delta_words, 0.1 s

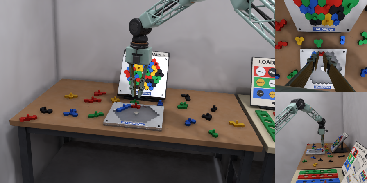R 23 517 1434, 0 100 0, 97 0 -24, 19. Base. Camera 609, 2 34 94, 100 -5 0

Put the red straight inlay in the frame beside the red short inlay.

R right 0 B500503500
